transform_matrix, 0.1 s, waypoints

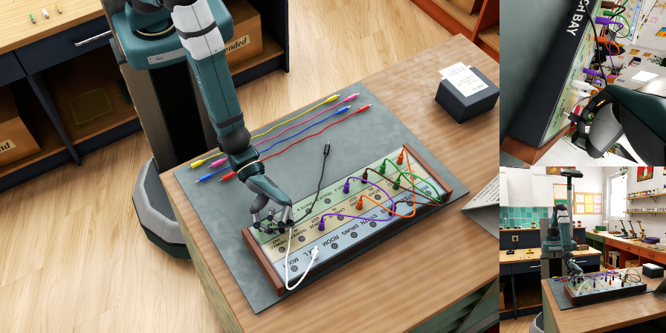R 717 48 92, 71 -48 -52, 59 81 6, 2, tips 18 34 106, 19 56 107, 7 45 63. Base. Camera 1245 -135 1147, -56 16 -81, 38 92 -7
matrix: -0.391 0.586 0.710 0.717 0.343 0.808 -0.479 0.048 -0.854 0.056 -0.517 0.092; gripper: 0.002; thumb: 0.018 0.034 0.106; index: 0.019 0.056 0.107; middle: 0.007 0.045 0.063
base: 0.000 0.000 0.000

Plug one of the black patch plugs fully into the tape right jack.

matrix: -0.394 0.579 0.714 0.716 0.334 0.813 -0.476 0.048 -0.856 0.051 -0.514 0.089; gripper: 0.000; thumb: 0.019 0.045 0.101; index: 0.021 0.047 0.102
base: 0.000 0.000 0.001
